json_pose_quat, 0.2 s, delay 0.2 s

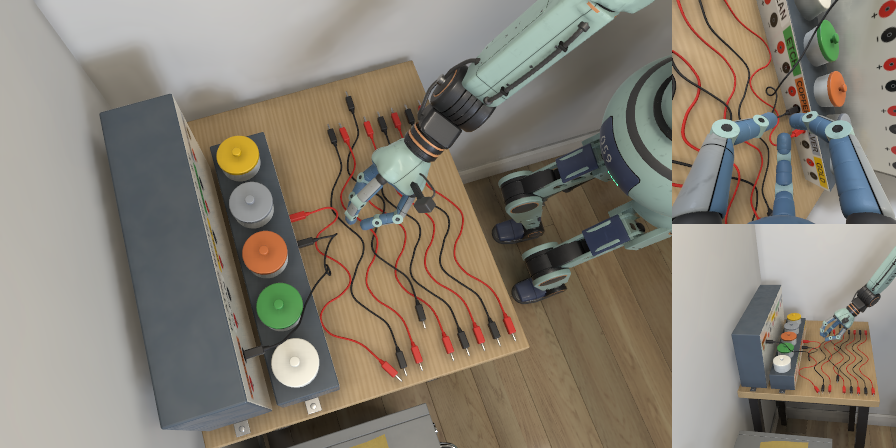R 575 60 109, 69 32 -64, 66 -65 38, 18, tips 0 -18 146, 14 8 146, -16 9 146. Camera 668 385 1026, -6 -33 -94, -97 22 -2
{"arm": {"position": [0.575, 0.060, 0.109], "rotation": [0.019, 0.804, 0.420, 0.421], "gripper": 0.018, "thumb": [0.000, -0.018, 0.146], "index": [0.014, 0.008, 0.146], "middle": [-0.016, 0.009, 0.146]}}

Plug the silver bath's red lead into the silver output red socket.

{"arm": {"position": [0.559, 0.122, 0.125], "rotation": [-0.075, 0.694, 0.583, 0.415], "gripper": 0.017, "thumb": [0.000, -0.015, 0.146], "index": [0.013, 0.007, 0.145], "middle": [-0.012, 0.006, 0.145]}}
